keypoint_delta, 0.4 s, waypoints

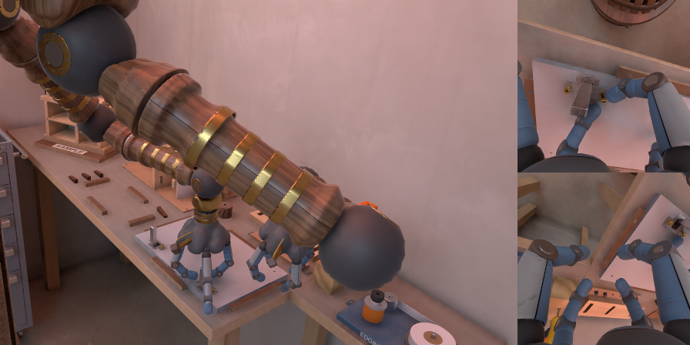R 119 713 995, -6 97 24, -40 -24 88, 65, tips 0 -43 179, 43 0 179, 0 42 179, -43 0 179. L -71 794 1055, 0 100 0, -98 -1 -21, 19, tips 0 19 163, 146 0 158, 0 -19 163, -146 0 158. Base. Camera 822, 4 41 91, 99 -10 0

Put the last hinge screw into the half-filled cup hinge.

R500500500502501496498499504t500500500i500500500m500500500r500500500 L500500500509501502490501498t500495500i500500500m500505500r499500500 B500500500
